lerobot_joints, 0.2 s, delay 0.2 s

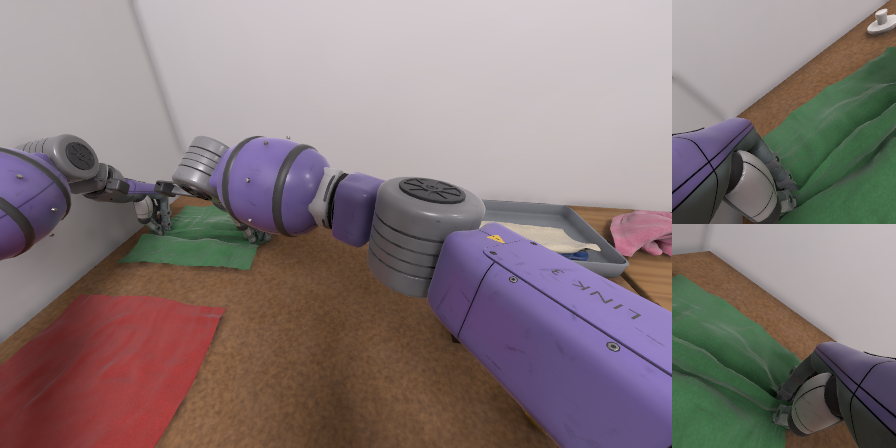R joints 120 -5 -84 52 46 -84 78, 683 62 15, -2 1 -100, 93 -36 -2, 0, tips 17 46 123, 22 59 125, 6 55 125, -13 52 122. L joints 117 28 -68 36 81 -59 -17, 758 257 14, -1 0 -100, -93 36 1, 0, tips 15 -38 123, 21 -48 125, 4 -49 122, -13 -47 121. Torso joints 268. Base. Head -12 35. Camera 212 -18 367, 80 -16 -58, -20 -98 0
{"right_j1.pos": 120.2, "right_j2.pos": -4.6, "right_j3.pos": -83.5, "right_j4.pos": 52.0, "right_j5.pos": 46.0, "right_j6.pos": -84.1, "right_j7.pos": 78.5, "right_grip.pos": 0, "right_thumb_x.pos": 17.2, "right_thumb_y.pos": 46.3, "right_thumb_z.pos": 123.3, "right_index_x.pos": 22.3, "right_index_y.pos": 59.0, "right_index_z.pos": 124.6, "right_middle_x.pos": 5.7, "right_middle_y.pos": 55.0, "right_middle_z.pos": 125.4, "right_ring_x.pos": -12.8, "right_ring_y.pos": 52.2, "right_ring_z.pos": 122.0, "left_j1.pos": 116.9, "left_j2.pos": 27.7, "left_j3.pos": -67.9, "left_j4.pos": 36.3, "left_j5.pos": 81.3, "left_j6.pos": -58.9, "left_j7.pos": -17.5, "left_grip.pos": 0, "left_thumb_x.pos": 14.9, "left_thumb_y.pos": -37.7, "left_thumb_z.pos": 122.9, "left_index_x.pos": 21.4, "left_index_y.pos": -48.1, "left_index_z.pos": 124.9, "left_middle_x.pos": 4.0, "left_middle_y.pos": -48.5, "left_middle_z.pos": 122.4, "left_ring_x.pos": -12.6, "left_ring_y.pos": -46.7, "left_ring_z.pos": 121.2, "t1.pos": 268.2, "forward.pos": 0.0, "left.pos": 0.0, "turn_left.pos": 0.0, "pan.pos": -11.6, "tilt.pos": 35.4}

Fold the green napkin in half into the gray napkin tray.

{"right_j1.pos": 120.3, "right_j2.pos": -4.8, "right_j3.pos": -83.3, "right_j4.pos": 51.8, "right_j5.pos": 46.2, "right_j6.pos": -84.3, "right_j7.pos": 78.4, "right_grip.pos": 0, "right_thumb_x.pos": 20.5, "right_thumb_y.pos": 80.2, "right_thumb_z.pos": 102.0, "right_index_x.pos": 20.0, "right_index_y.pos": 39.4, "right_index_z.pos": 115.9, "right_middle_x.pos": 5.2, "right_middle_y.pos": 41.8, "right_middle_z.pos": 118.8, "right_ring_x.pos": -12.8, "right_ring_y.pos": 51.8, "right_ring_z.pos": 122.1, "left_j1.pos": 117.1, "left_j2.pos": 27.8, "left_j3.pos": -67.9, "left_j4.pos": 36.6, "left_j5.pos": 81.2, "left_j6.pos": -59.3, "left_j7.pos": -17.4, "left_grip.pos": 0, "left_thumb_x.pos": 20.2, "left_thumb_y.pos": -71.8, "left_thumb_z.pos": 105.2, "left_index_x.pos": 17.9, "left_index_y.pos": -25.1, "left_index_z.pos": 112.5, "left_middle_x.pos": 4.3, "left_middle_y.pos": -43.2, "left_middle_z.pos": 119.9, "left_ring_x.pos": -12.6, "left_ring_y.pos": -47.2, "left_ring_z.pos": 121.2, "t1.pos": 268.0, "forward.pos": 0.0, "left.pos": -0.1, "turn_left.pos": 0.0, "pan.pos": -11.5, "tilt.pos": 35.5}
